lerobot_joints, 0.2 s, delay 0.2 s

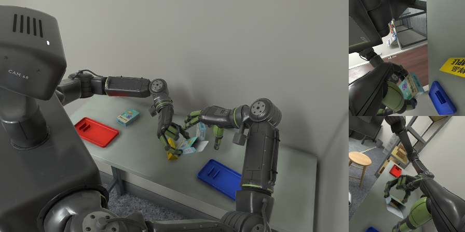R joints 63 18 -44 80 106 -92 -59, 452 2 182, -12 29 -95, -40 86 31, 96, tips 15 -9 124, 24 103 125, 7 104 125, -10 40 66, -21 39 59. L joints 52 47 -61 99 130 -65 -150, 422 53 111, 36 -82 -44, 92 40 1, 51, tips 15 -14 124, 24 -80 126, 6 -80 125, -10 -43 56, -22 -42 51. Torso joints 379. Base. Camera 40 -445 773, 43 63 -65, 83 -56 1
{"right_j1.pos": 63.3, "right_j2.pos": 18.3, "right_j3.pos": -44.1, "right_j4.pos": 79.7, "right_j5.pos": 105.9, "right_j6.pos": -92.0, "right_j7.pos": -59.0, "right_grip.pos": 100, "right_thumb_x.pos": 15.0, "right_thumb_y.pos": -9.4, "right_thumb_z.pos": 123.7, "right_index_x.pos": 23.9, "right_index_y.pos": 103.4, "right_index_z.pos": 125.0, "right_middle_x.pos": 6.6, "right_middle_y.pos": 104.0, "right_middle_z.pos": 125.4, "right_ring_x.pos": -9.5, "right_ring_y.pos": 39.9, "right_ring_z.pos": 65.8, "right_little_x.pos": -21.0, "right_little_y.pos": 39.1, "right_little_z.pos": 59.4, "left_j1.pos": 52.2, "left_j2.pos": 47.4, "left_j3.pos": -60.8, "left_j4.pos": 99.4, "left_j5.pos": 130.4, "left_j6.pos": -64.9, "left_j7.pos": -149.7, "left_grip.pos": 53, "left_thumb_x.pos": 15.0, "left_thumb_y.pos": -13.8, "left_thumb_z.pos": 124.0, "left_index_x.pos": 23.6, "left_index_y.pos": -80.5, "left_index_z.pos": 125.7, "left_middle_x.pos": 5.8, "left_middle_y.pos": -79.6, "left_middle_z.pos": 125.1, "left_ring_x.pos": -9.7, "left_ring_y.pos": -43.2, "left_ring_z.pos": 55.6, "left_little_x.pos": -22.2, "left_little_y.pos": -42.3, "left_little_z.pos": 50.7, "t1.pos": 378.5, "forward.pos": 0.0, "left.pos": 0.0, "turn_left.pos": 0.0}

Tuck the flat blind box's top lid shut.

{"right_j1.pos": 63.1, "right_j2.pos": 19.3, "right_j3.pos": -43.2, "right_j4.pos": 80.7, "right_j5.pos": 104.3, "right_j6.pos": -88.8, "right_j7.pos": -55.3, "right_grip.pos": 58, "right_thumb_x.pos": 15.1, "right_thumb_y.pos": 15.7, "right_thumb_z.pos": 124.4, "right_index_x.pos": 23.8, "right_index_y.pos": 82.4, "right_index_z.pos": 125.5, "right_middle_x.pos": 6.6, "right_middle_y.pos": 83.3, "right_middle_z.pos": 125.4, "right_ring_x.pos": -9.6, "right_ring_y.pos": 39.9, "right_ring_z.pos": 65.9, "right_little_x.pos": -20.9, "right_little_y.pos": 39.2, "right_little_z.pos": 58.8, "left_j1.pos": 52.2, "left_j2.pos": 47.4, "left_j3.pos": -60.8, "left_j4.pos": 99.4, "left_j5.pos": 130.4, "left_j6.pos": -64.9, "left_j7.pos": -149.6, "left_grip.pos": 38, "left_thumb_x.pos": 16.2, "left_thumb_y.pos": -30.6, "left_thumb_z.pos": 121.0, "left_index_x.pos": 22.9, "left_index_y.pos": -73.3, "left_index_z.pos": 124.8, "left_middle_x.pos": 6.3, "left_middle_y.pos": -69.9, "left_middle_z.pos": 122.6, "left_ring_x.pos": -9.8, "left_ring_y.pos": -43.4, "left_ring_z.pos": 55.5, "left_little_x.pos": -21.7, "left_little_y.pos": -41.9, "left_little_z.pos": 51.1, "t1.pos": 378.5, "forward.pos": 0.0, "left.pos": 0.0, "turn_left.pos": 0.0}
